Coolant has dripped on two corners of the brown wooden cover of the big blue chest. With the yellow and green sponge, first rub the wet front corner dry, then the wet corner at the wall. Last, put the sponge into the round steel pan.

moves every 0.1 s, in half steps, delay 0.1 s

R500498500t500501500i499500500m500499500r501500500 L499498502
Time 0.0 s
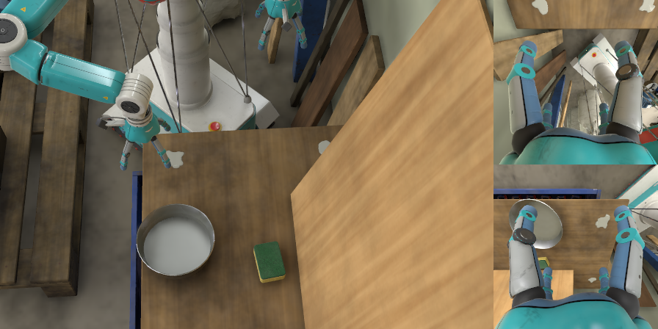C560 R449857459500600500566500575126t500427623i572500623m500572623r428500623e382786479 L531832530500600501435500424126t500573623i573500623m500427623r427500623e565790592

R520484489499506497500t500509500i495500500m500495500r505500500 L478518501500496504500
R553462469496514494500t500505500 L444548499498488510500
R577448455493518490500t500504500i496500500m500496500r504500500 L421570500498482514500
R582446453493520490500t500502500i496500500m500496500r504500500 L419572501497480516500
R579446454493522490500i496500500m500496500r504500500 L425570506497478516500
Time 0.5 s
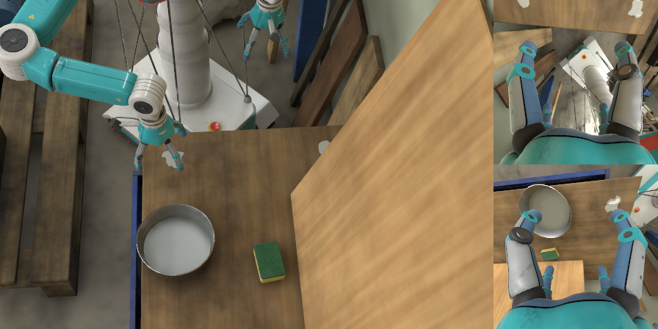C560 R461850452505600496573499568119t500434624i567500624m500567624r433500624e388790476 L519843530492600500443495418126t500573623i573500623m500427623r427500623e562797591

R579446454491522490500t500502500 L436570516498478519500
R579448454491520490500t500502501i496500501m500496501r504500501 L445568522498478519500
R581446455493520490500t500511502i482500502m500482502r518500502 L445566526497476521500
R579446454493520490500t500502501i495500501m500495501r505500501 L442562527497474521500
R579446454491520490500t500509500i486500500m500486500r514500500 L442558527497474523500e486574537
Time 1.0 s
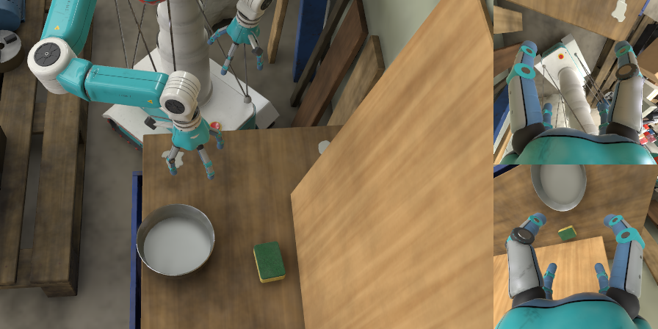C560 R484836439512599489585496552099t500442625i555500625m500554625r446500625e408794470 L502863535475597494464485408126t500573623i573500623m500427623r427500623e558814595

R581446455491520490500t500495498i509500498m500509498r491500498 L441554529497474523500
R578446456493522490500i510500498m500510498r490500498 L445546531497474523500
R579446454492522488500 L448538534497472523500
R579446454491520490500 L452532536497472523500
R581446455491520490500 L453524536497474523500
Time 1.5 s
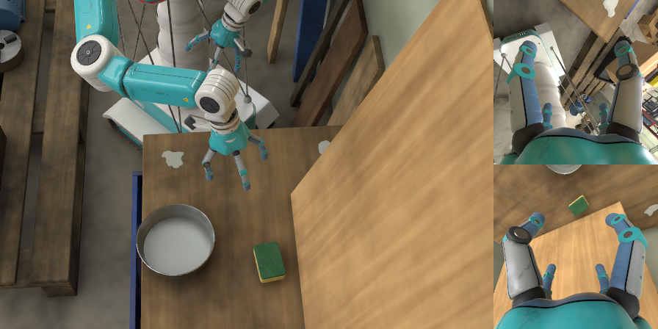C560 R508820424518596479594489533111t500438623i562500623m500562623r438500623e438788470 L485877543457589481495477403126t500573623i573500623m500427623r427500623e553835609

R582444453491520490500 L457518538497474521500
R558458467494516493500 L470508528497480516500
R525478487 L485502513499490508500
hold
hold
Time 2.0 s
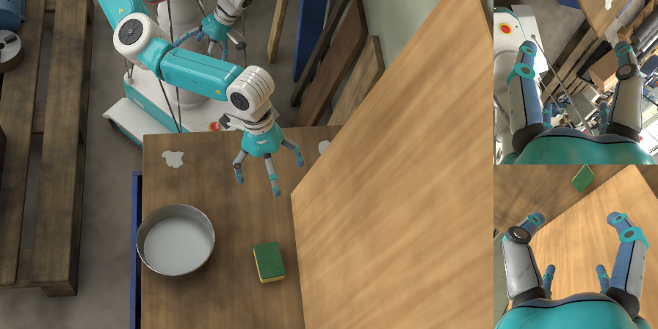C560 R521812417520594474596486523111t500438623i562500623m500562623r438500623e455780475 L479880549451583473512476404126t500573623i573500623m500427623r427500623e551843617

R500498500498500499500
hold
hold
R497498501 L499496502
hold
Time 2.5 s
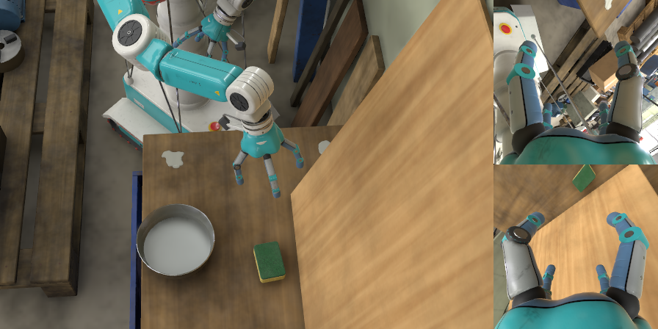C560 R521812417521594473596486523111t500438623i562500623m500562623r438500623e455780475 L479880549451583473512476404126t500573623i573500623m500427623r427500623e551843617

hold
hold
R499498502 L499500502
R499504502e498508499 L499504502e498508499
R497512501e499520497 L499512502e498518499
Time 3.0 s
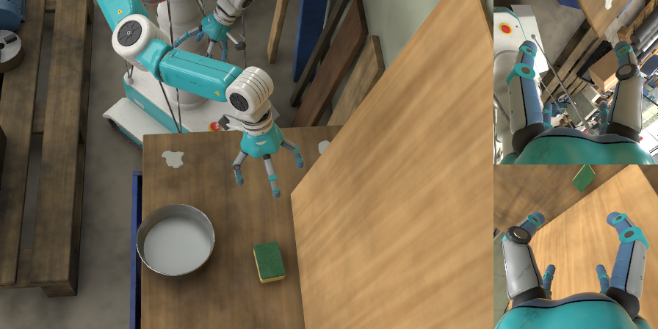C560 R521813417521594473596486523111t500438623i562500623m500562623r438500623e454780475 L479880549451583473512476404126t500573623i573500623m500427623r427500623e551843617

R498520499e499530497 L497520501e498526499
R500526500e499536497 L497526501e499532497
R499532502e500542496 L499532502e501538498
R499538502e498550495 L499538502e501544498
R499544502e498554495 L500544500e500548500
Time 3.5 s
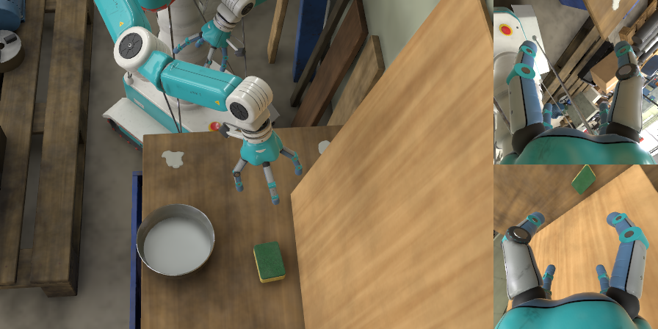C560 R521821417521594473596486523111t500438623i562500623m500562623r438500623e454789474 L478888549451583473512476404126t500573623i573500623m500427623r427500623e551850617

R499548502e498556495 L500548500e497548501
R498546499e498552495 L499546502e498546499
R500542500e498550495 L497542501e501546498
R499538502e499550493 L499538502500500500500e501546498
R499538502e499550493 L499538502e501546498
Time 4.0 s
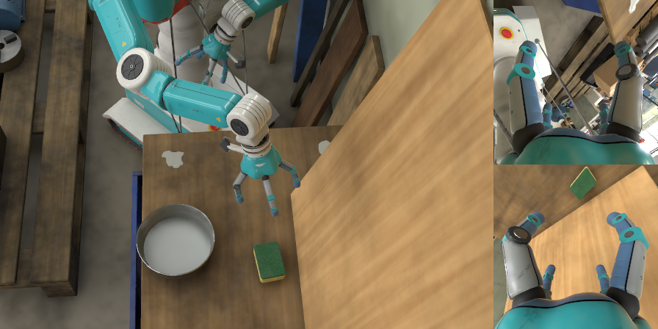C560 R521834417521594473596486523111t500438623i562500623m500562623r438500623e454803472 L478901549451583474512476404126t500573623i573500623m500427623r427500623e551863617

R497538501e499548493 L500538500e501546498
R497540501e499548493 L500540500e501546498
R499538502e499548493 L497538501e502544496
R499538502e501548494 L497538501e501544498
R499534502e501544494 L499534502502500501500e501544498
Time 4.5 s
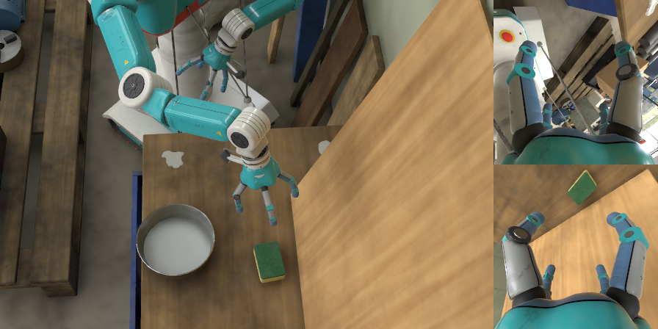C560 R521846417521594473596486523111t500438623i562500623m500562623r438500623e453817470 L478912549451583474511476404126t500573623i573500623m500427623r427500623e551876617

R498534499502500501500e501542494 L499534502e501544498
R500534500e499544493 L500534500e502546496
R499540502e498550490 L500540500e501548498
R499538502e497550492 L498538499e501548498
R497538501e497550492 L497538501e501546498
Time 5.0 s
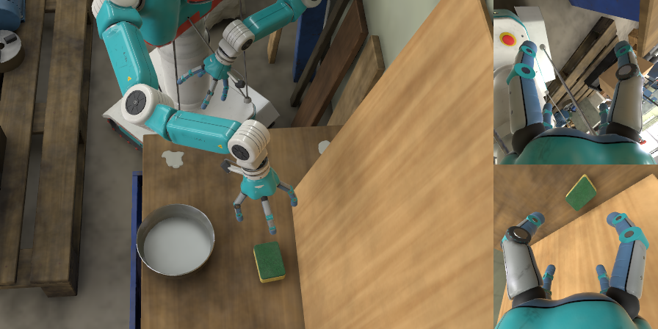C560 R521858417520594474596486523111t500438623i562500623m500562623r438500623e453832468 L478924549450583474511477403126t500573623i573500623m500427623r427500623e552891616

R499536502e499548493 L499536502e503546499
R500538500e500548491 L499538502e503546499
R500540500e498550490 L500540500e503548499
R497538501e498550490 L500540500e501548498
R497536501e498548490 L500536500e501548498
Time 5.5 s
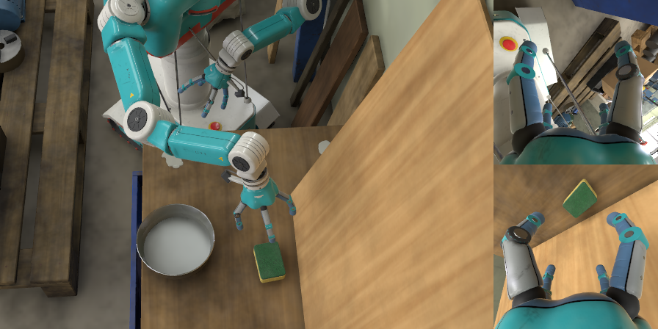C560 R521869417520594474596486523111t500438623i562500623m500562623r438500623e452845465 L478936549450583474512477403126t500573623i573500623m500427623r427500623e552904615

R499538502e500550491 L499538502e501550498
R500538500e500550491 L499538502e501550498
R498538499e500550491 L500538500e501548498
R497534501e498548490 L498536499e502546496
R499538502e500548491 L497538501e502548496
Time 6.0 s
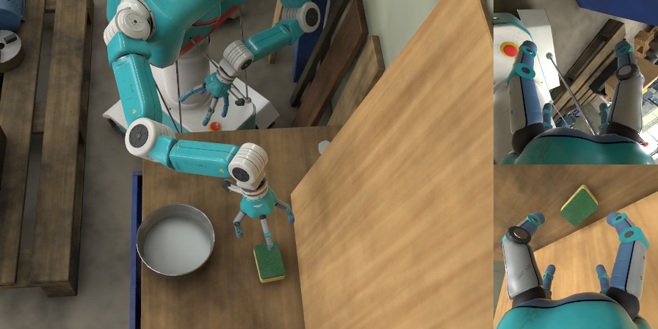C560 R521879417520594474596486523111t500438623i562500623m500562623r438500623e452856463 L478946549450583474511477403126t500573623i573500623m500427623r427500623e552914615

R499538502e500548491 L499538502e501550498
R499540502e498550490 L499540502e500550500
R498536499e500548491 L500538500e501548498
R500532500e502546490 L500534500e501548498
R499534502e500548491 L500536500e501548498
